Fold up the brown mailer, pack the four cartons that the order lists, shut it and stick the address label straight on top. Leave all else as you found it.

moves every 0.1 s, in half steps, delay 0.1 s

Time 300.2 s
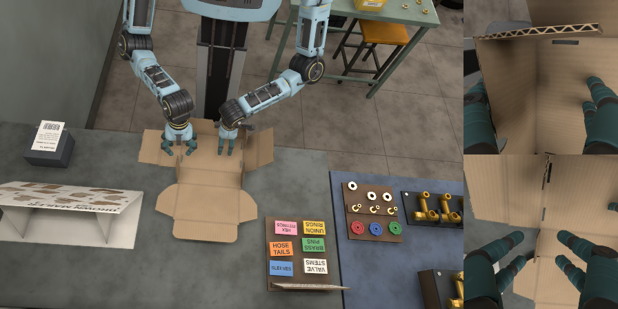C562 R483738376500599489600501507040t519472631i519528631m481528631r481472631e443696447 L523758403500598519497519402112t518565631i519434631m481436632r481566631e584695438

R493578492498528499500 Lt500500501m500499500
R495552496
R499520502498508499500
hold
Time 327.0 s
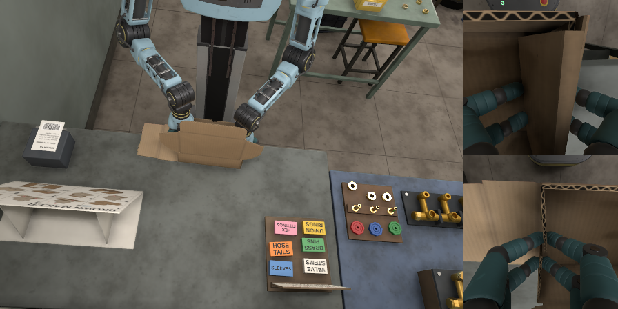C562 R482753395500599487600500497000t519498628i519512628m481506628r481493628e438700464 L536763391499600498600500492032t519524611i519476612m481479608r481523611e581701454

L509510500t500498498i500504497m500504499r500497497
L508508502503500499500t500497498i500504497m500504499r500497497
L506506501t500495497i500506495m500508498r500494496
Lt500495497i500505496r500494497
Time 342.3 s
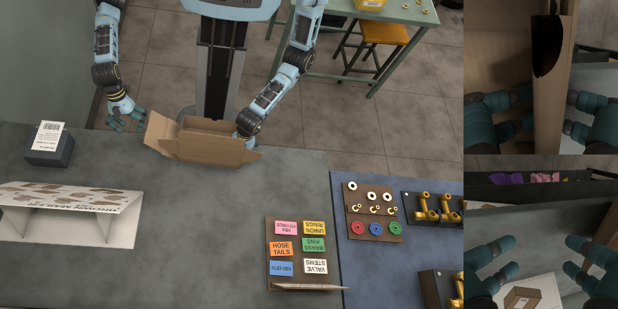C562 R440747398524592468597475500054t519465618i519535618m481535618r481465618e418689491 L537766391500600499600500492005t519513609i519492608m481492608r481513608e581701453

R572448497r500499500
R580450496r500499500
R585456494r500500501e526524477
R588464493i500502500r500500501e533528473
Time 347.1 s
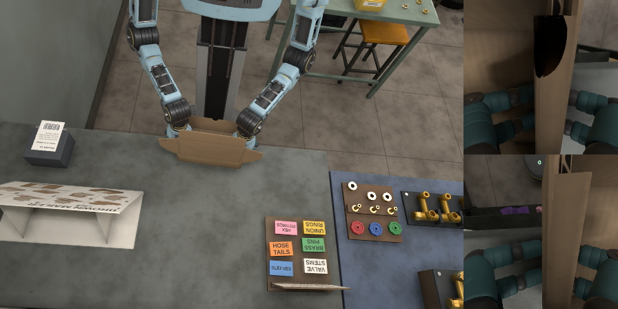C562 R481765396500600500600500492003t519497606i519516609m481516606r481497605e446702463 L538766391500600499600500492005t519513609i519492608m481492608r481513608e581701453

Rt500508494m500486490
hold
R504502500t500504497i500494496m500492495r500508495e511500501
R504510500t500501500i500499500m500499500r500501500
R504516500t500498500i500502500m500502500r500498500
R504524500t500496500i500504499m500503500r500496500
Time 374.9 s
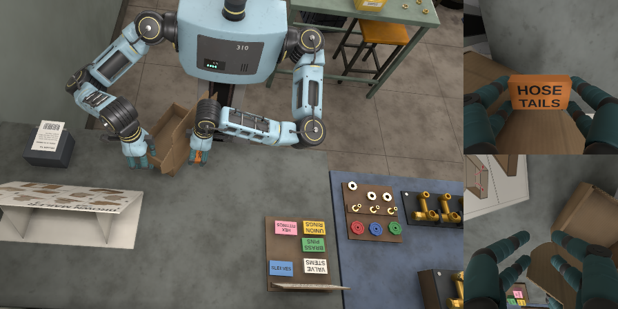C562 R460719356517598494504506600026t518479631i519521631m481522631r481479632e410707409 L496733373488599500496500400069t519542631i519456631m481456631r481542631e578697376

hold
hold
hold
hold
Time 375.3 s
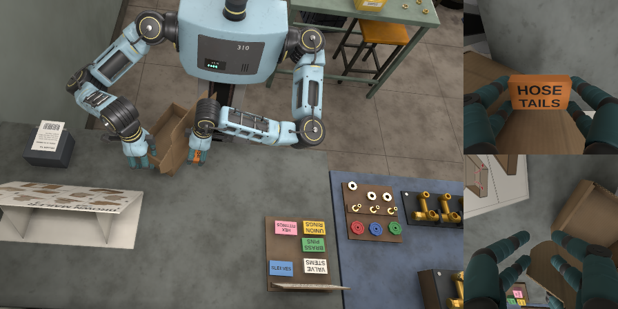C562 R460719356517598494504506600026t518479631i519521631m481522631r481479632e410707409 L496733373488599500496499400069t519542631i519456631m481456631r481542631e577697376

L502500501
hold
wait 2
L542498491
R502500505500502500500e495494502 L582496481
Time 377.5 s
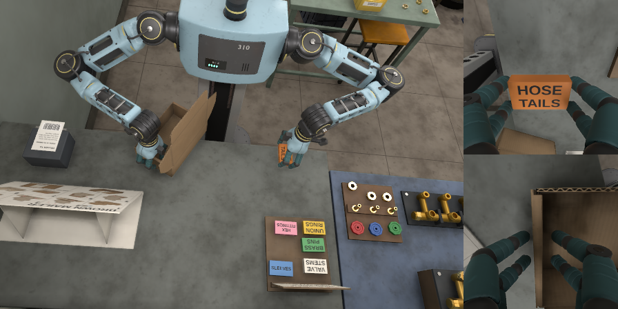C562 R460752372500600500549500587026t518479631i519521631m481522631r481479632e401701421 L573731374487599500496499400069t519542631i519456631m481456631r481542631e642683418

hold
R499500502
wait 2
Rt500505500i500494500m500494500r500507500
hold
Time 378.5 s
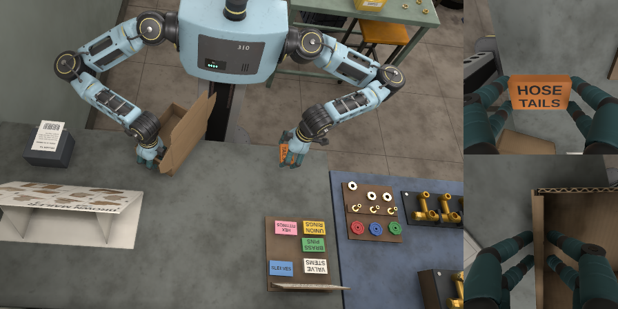C562 R460753372500600500549500587009t518487631i519513631m481513632r481488632e401701421 L573731374488599500496499400069t519542631i519456631m481456631r481542631e642683418

Rt500505500i500499500m500494500r500502499
Rt500503499i500495498m500495498r500507497
Rt500508496i500485493m500486493r500516493
Rt500513493i500477488m500478488r500524488
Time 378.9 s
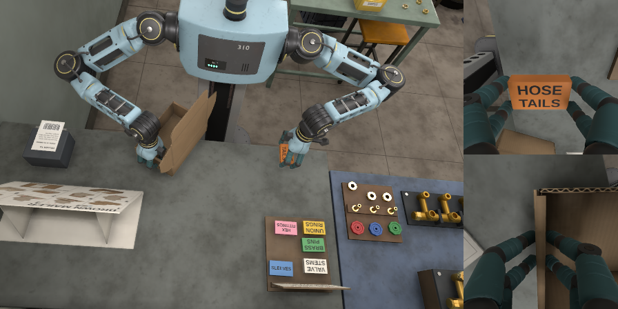C562 R460753372500600500549500587005t518490631i519511631m481511631r481490632e401701421 L573731374488599500496499400069t519542631i519456631m481456631r481542631e642683418

R502500501500504500500t500515492i500475486m500475486r500526485
R505500503500510500500t500514493i500476487
R512500503500520500500r500525486
R519498502500532500500
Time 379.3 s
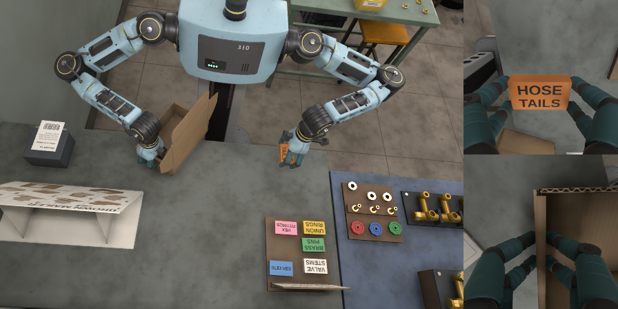C562 R461753372500600500553500585004t518490630i519510631m481510631r481491631e401702421 L573731374488599500496499400069t519542631i519456631m481456631r481542631e642683418

R528498502500546500500
R534498503500558500500
R540500504500568500500
R545500504500576500500
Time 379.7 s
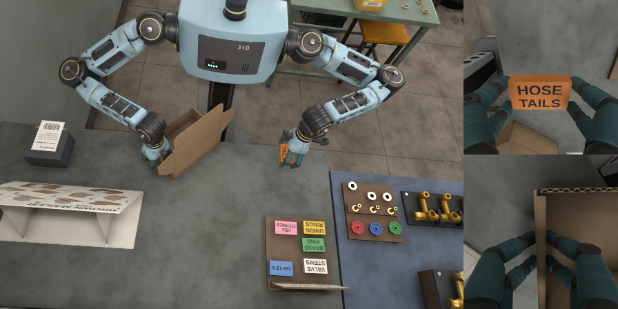C562 R467753372500600500580500560004t518490630i519510631m481510631r481491631e405706418 L573731374488599500496499400069t519542631i519456631m481456631r481542631e642683418

R545500504500578500500
R544498505500576500500
R540498504500572500500
R536498504500564500500e526516479
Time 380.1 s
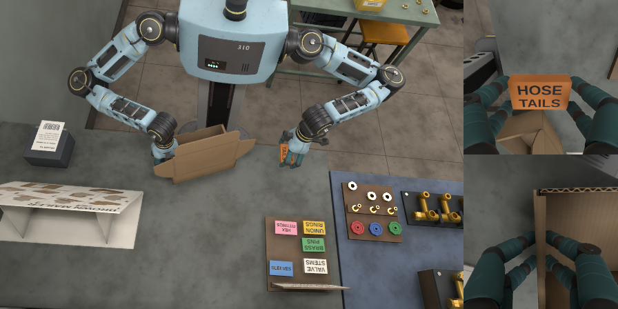C562 R474753373500600500598500520004t518490630i519510631m481510631r481491631e411712414 L573731374488599500496499400069t519542631i519456631m481456631r481542631e642683418

R530500503500552500500e517504479
R522500504500538500500e510500483
R514500504500524500500
R507498503500514500500
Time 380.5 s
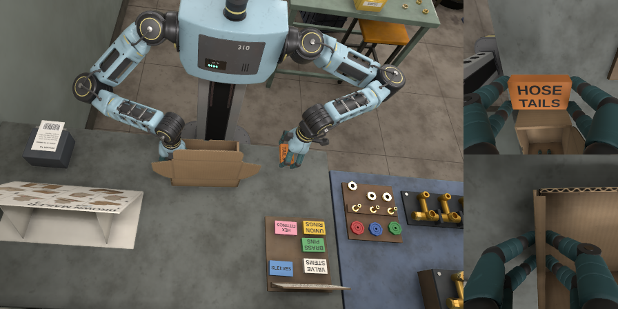C562 R478753373500600500600500499004t518490630i519510631m481510631r481491631e413712411 L573731374488599500496499400069t519542631i519456631m481456631r481542631e642683418

hold
hold
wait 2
Rt500507497i500488494m500487494r500513494
Rt500499500i500499500m500501500r500501500
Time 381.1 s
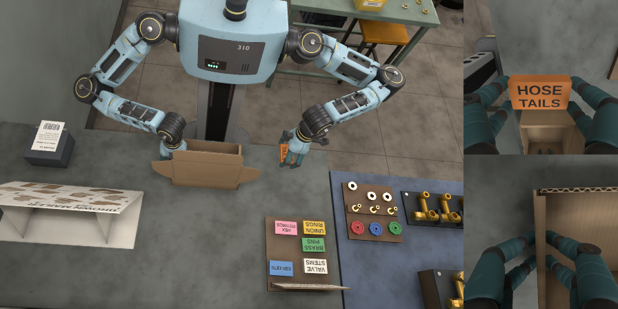C562 R478753373500600500600500496005t518489630i519511631m481511631r481490632e413713411 L573731374488599500496499400069t519542631i519456631m481456631r481542631e642683418

Rt500498500i500502500m500502500r500498500
Rt500496500i500504500m500504500r500496500
Rt500491500i500509499m500510499r500489499
Rt500491500i500510499m500510499r500489499
Rt500494501i500506500m500506500r500493500
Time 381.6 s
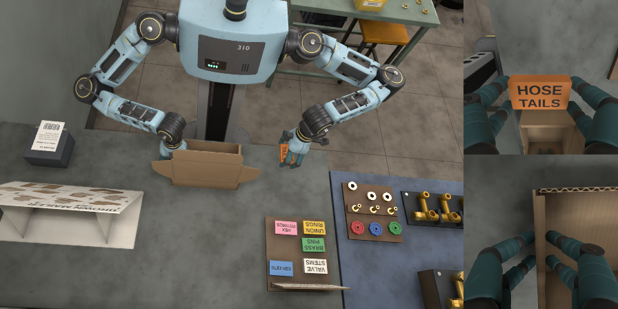C562 R478753373500600500600500496018t518483631i519517631m481518631r481483631e413713411 L573731374488599500496499400069t519542631i519456631m481456631r481542631e642683418

Rt500498500r500498500
R499480502e497488492
R499446502e491464476
R495416502498496499500m500499500e482440467 L488498503
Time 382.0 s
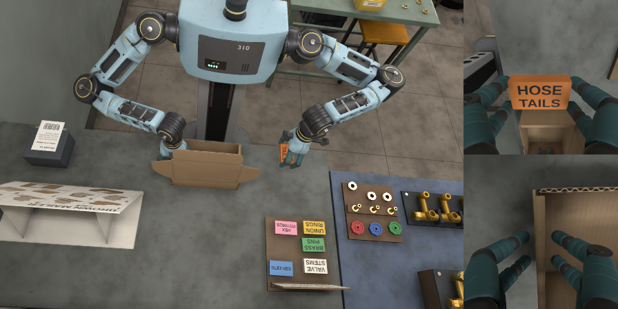C562 R478750373500600500600500496026t518479631i519521631m481522631r481479631e413711409 L573731374488599500496499400069t519542631i519456631m481456631r481542631e642683418

R488402503499492497500e474424470 L467500504
R471404504501482494500e460414490 L436498505
R447414508502466490500e446412521 L404498507
R427426509504452486500e436420551 L381498508
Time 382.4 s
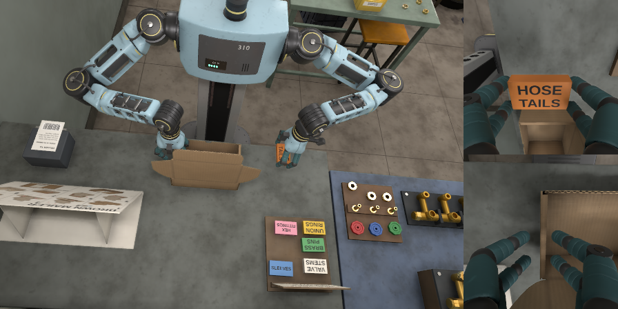C562 R476736373502600500600498503026t518479631i519521631m481521631r481479631e406697407 L566731374488599500496500400069t519542631i519456631m481456631r481542631e637688409

R413436512505442485500 L370498509e408544390
R411446506503430484500 L367498510
R415454497496418485500 L368498508
R426462487491408487500 L370500507499498502500
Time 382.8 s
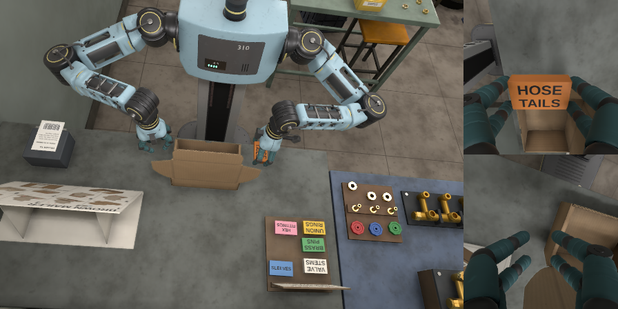C562 R462725374510599504592489538026t518479631i519521631m481521631r481479631e397686420 L544731375488599500496500400069t519542631i519456631m481456631r481542631e621695391

R440470478484402488500 L369500504
R450478470481398489500 L371502501
R458482462478398490500 L370504498
R471486453477400491500 L372506494
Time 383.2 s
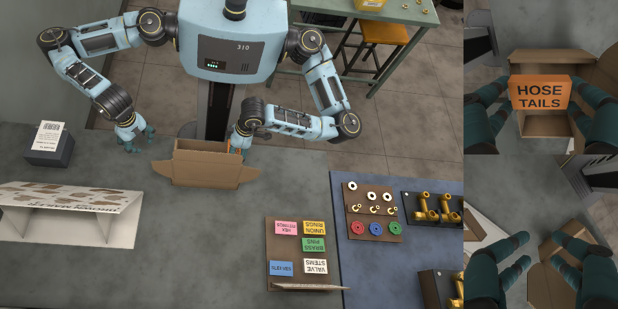C562 R451720370516599502556489582026t518479631i519521631m481521631r481479631e394682426 L522732375488599500497500400069t519542631i519456631m481456631r481542631e599698380

R489488439478406494500 L370506494
R509494434484426497500 L371506492
R527498433491456500500 L372506490
R532500451496480503500 L396506490
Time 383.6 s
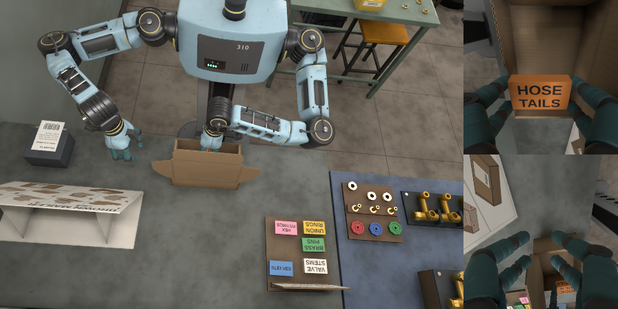C562 R449719360519598501508498600026t518479631i519521631m481521631r481479631e397686418 L500733374489599501497500400069t519542631i519456631m481456631r481542631e577697376

R524500472 L438504495
L476500500
hold
hold
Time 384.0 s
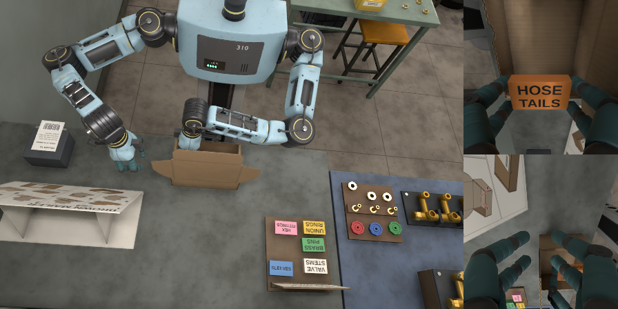C562 R453719355518598501503498600026t518479631i519521631m481521631r481479631e400688413 L489734373488599500497500400069t519542631i519456631m481456631r481542631e570696376

hold
hold
hold
hold
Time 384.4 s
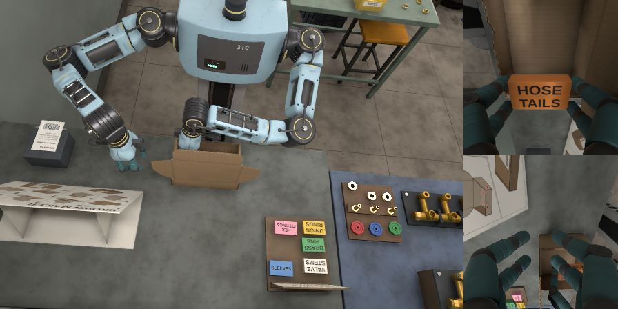C562 R453719354518598501503499600026t518479631i519521631m481521631r481479631e400688413 L489734373488599500497500400069t519542631i519456631m481456631r481542631e570696376

L504498502
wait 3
L506532496
L512564494
L512590494500498500500
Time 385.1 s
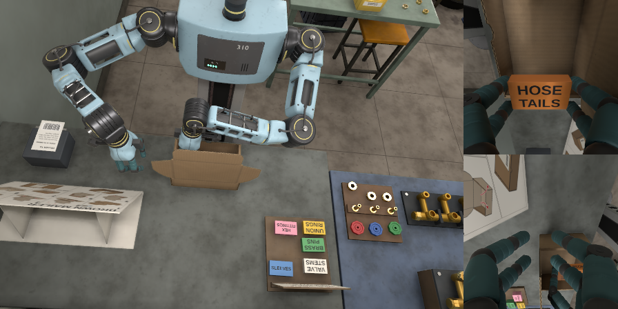C562 R453719354518598501503499600026t518479631i519521631m481521631r481479631e400688413 L489736372488599500497500400069t519542631i519456631m481456631r481542631e571698376

L508596497
L504588500
L503578504
L503560504
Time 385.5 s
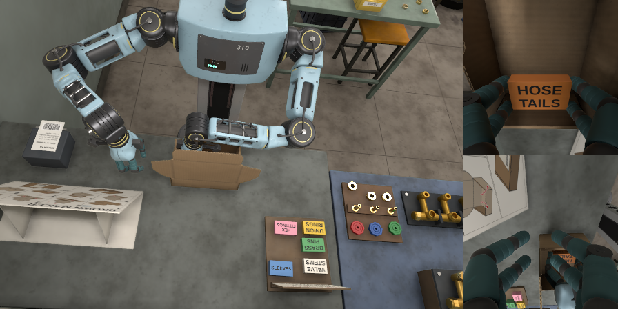C562 R453719354518598501503499600026t518479631i519521631m481521631r481479631e400688413 L490752372488599500498500400069t519542631i519456631m481456631r481542631e573704379

L504546502
L502526501
hold
hold
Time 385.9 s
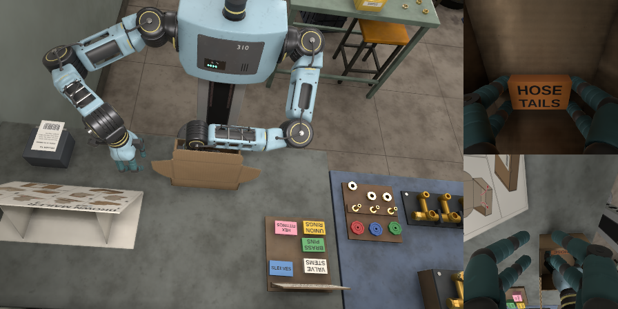C562 R453719354518598501503499600026t518479631i519521631m481521631r481479631e400688413 L490760372488599500498500400069t519542631i519456631m481456631r481542631e573706380

hold
Lt500496500i500507500m500507500r500494500
Lt500499500i500499500m500499500r500499500
Lt500502500i500498500m500498500r500502500
Lt500504500i500496500m500496500r500504500
Lt500510500i500492500m500492500r500510500
Li500492500m500492500
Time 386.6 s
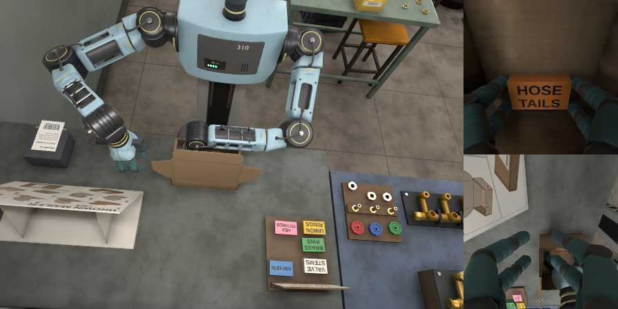C562 R453719354518598501503499600026t518479631i519521631m481521631r481479631e400688413 L490760372488599500498500400080t519547631i519451631m481451631r481547631e573706380

Li500497500m500496500r500506500
Lt500501500r500502500
L503472504m500501500
L503426504
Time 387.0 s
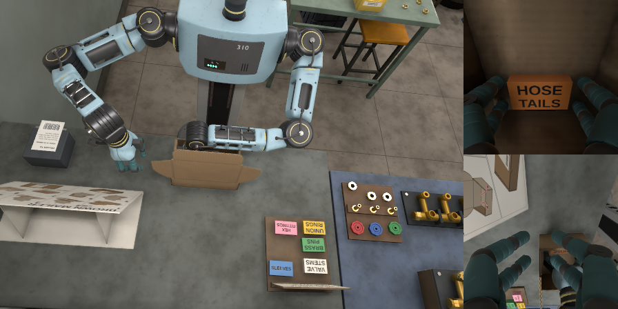C562 R453719354518598501503499600026t518479631i519521631m481521631r481479631e400688413 L490760372488599500498500400088t519552631i519448631m481447631r481552631e573706380

L505384504
L507362508500498500500
L531372510501482498500
L568398510504458497500e547464485
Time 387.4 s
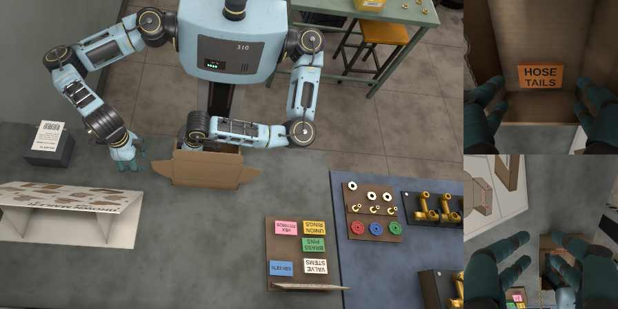C562 R453719354518598501503499600026t518479631i519521631m481521631r481479631e400688413 L491741372487599500499499400088t519552631i519448631m481448631r481552631e573699377

L607432509504434495500e585466489
L633466508505418494500e614464497
L646486510507410494500e630466511
L650498511508406493500e634478526
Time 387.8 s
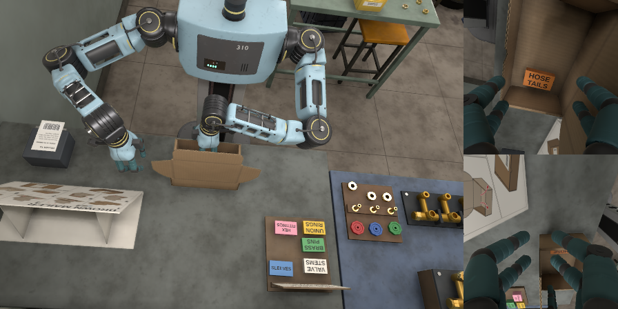C562 R453719354518598501503499600026t518479631i519521631m481521631r481479631e400688413 L508730373490599497536501407088t519552631i519448631m481448631r481552631e591693376

L650500511508404493500
L650502511508404493500
L650502510508404493500
L650502510508404493500
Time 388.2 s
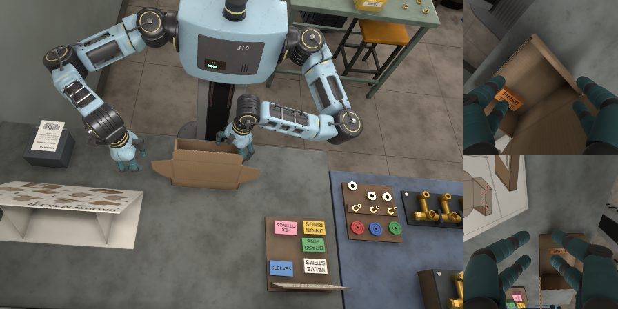C562 R453719354518598501503499600026t518479631i519521631m481521631r481479631e400688413 L533730375494600497580503440088t519552631i519448631m481448631r481552631e613692385

L651502508508404493500
L648502506508404493500
L639502495508402493500
L626504478506400492500
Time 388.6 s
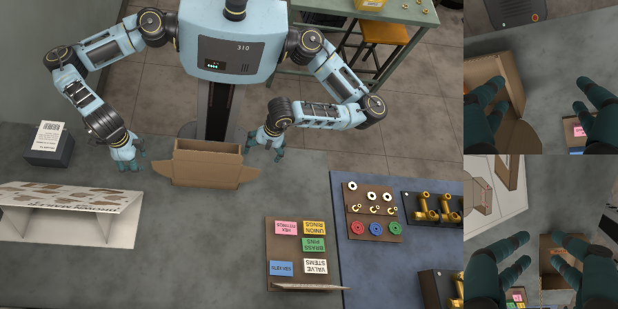C562 R453719355518598501503499600026t518479631i519521631m481521631r481479631e400688413 L561731375498600499600502499088t519552631i519448631m481448631r481552631e632688402

L603504451505400494500
L575506422503400495500
L547506396501400498500e489500481
L523506376498402499500
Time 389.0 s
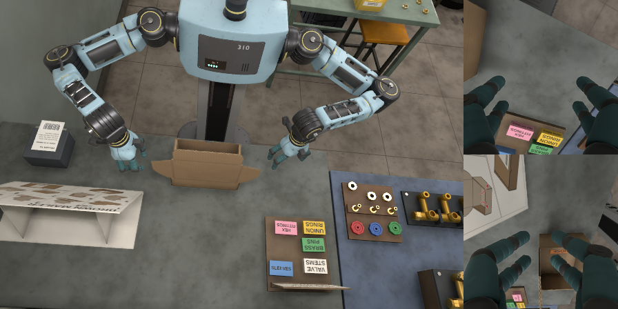C562 R453719355518598501503499600026t518479631i519521631m481521631r481479631e400688413 L575732364500600502584498555088t519552631i519448631m481448631r481552631e636686407

L509506365496402498500
L501506359496404498500
L495510356495406497500
L495518358495410497500
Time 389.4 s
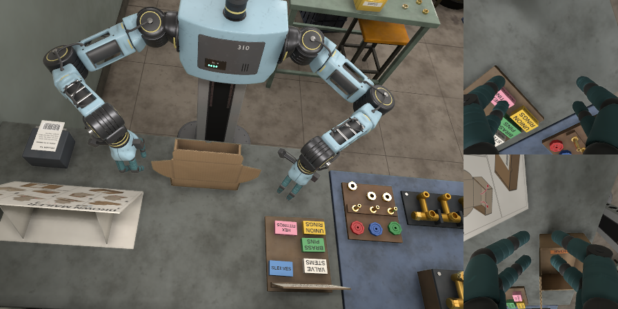C562 R453719354518598501503499600026t518479631i519521631m481521631r481479631e400688413 L576732343500600502547498588088t519552631i519448631m481448631r481552631e627689395

L494540369494424499500
L495570389494446499500
L498576421496468498500
L500554458
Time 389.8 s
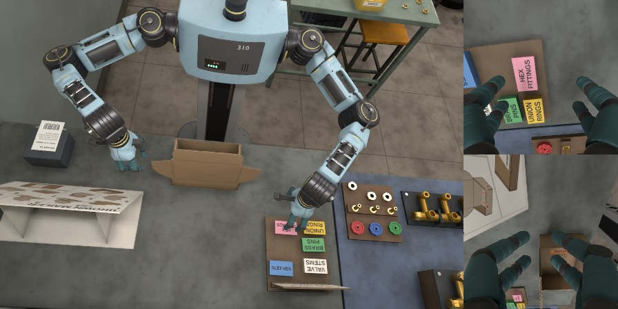C562 R453719354518598501503499600026t518479631i519521631m481521631r481479631e400688413 L576740321499600501507499600088t519552631i519448631m481448631r481552631e615692386

hold
hold
hold
hold
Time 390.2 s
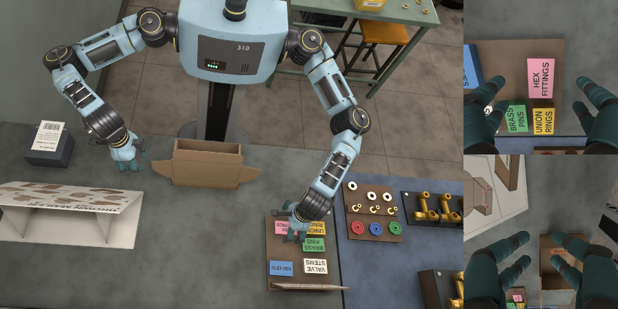C562 R453719355518598501503499600026t518479631i519521631m481521631r481479631e400688413 L576745318500600500503500600088t519552631i519448631m481448631r481552631e613693385

hold
hold
L499500502
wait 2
L499502502t500488500i500512500m500512500r500488500
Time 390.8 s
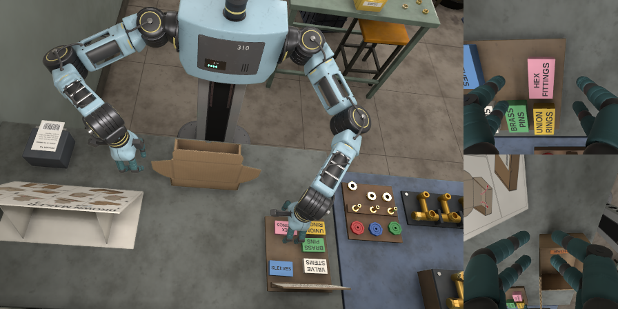C562 R453719354518598501503499600026t518479631i519521631m481521631r481479631e400688413 L575745318500600500504500600088t519552631i519448631m481448631r481552631e613693385

L499506502
L501510503t500489500i500512500m500511500r500488500
L501512503t500498500i500504500m500504500r500496500
L501512503t500494499i500510499m500510499r500490499e500498500
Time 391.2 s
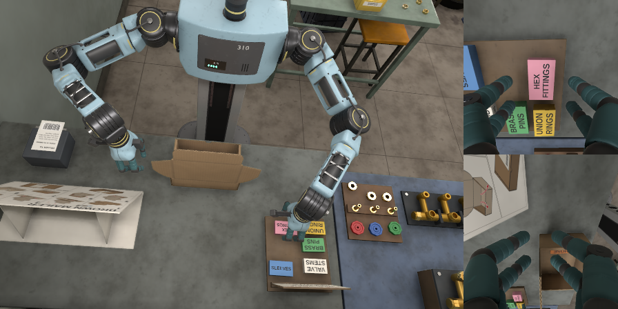C562 R453719354518598501503499600026t518479631i519521631m481521631r481479631e400688413 L575747318500600500504500600064t519540631i519460631m481459631r481541631e613694385

L501512503t500498500i500502500m500502500r500498500
L501510503t500494499i500508499m500508499r500492499
L501510503t500501500i500498500m500498500r500502500
L501510503
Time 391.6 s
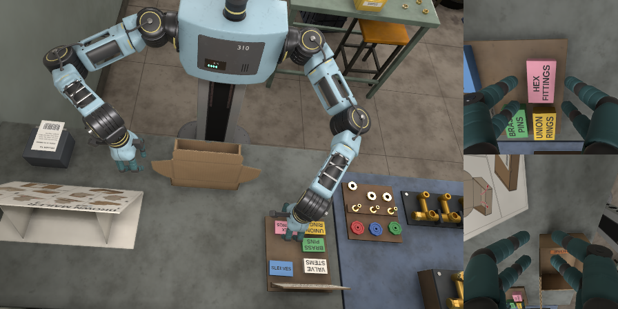C562 R453719354518598501503499600026t518479631i519521631m481521631r481479631e400688413 L575749318500600500503500600053t519535630i519466631m481465631r481534631e613694385

L501512503
L501520503
L501528503
L501536503
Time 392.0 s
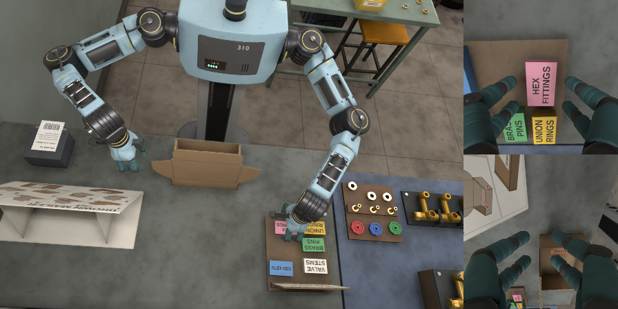C562 R453719354518598501503499600026t518479631i519521631m481521631r481479631e400688413 L575752318500600500504500600059t519538631i519463631m481462631r481538631e612695385

L501538503
L501528503
hold
hold
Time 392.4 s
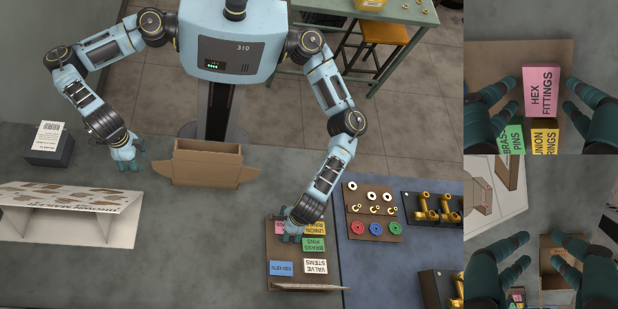C562 R453719354518598501503499600026t518479631i519521631m481521631r481479631e400688413 L575757318500600500504500600059t519538631i519462631m481462631r481538631e612697385

hold
hold
Lt500488500i500512500m500512500r500488500
hold
Lt500489500i500512500m500512500r500488500
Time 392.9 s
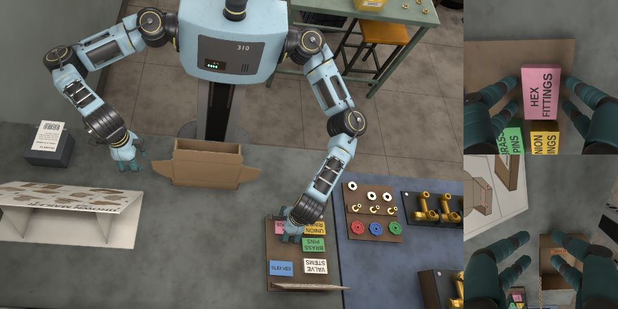C562 R453719354518598501503499600026t518479631i519521631m481521631r481479631e400688413 L576758318500600500504500600043t519529631i519470631m481470631r481530631e612697385

Lt500498499i500504499m500504499r500496499
Lt500496499i500509498m500508498r500493498
Lt500492498i500513497m500512497r500488497
L500472504
L500426509
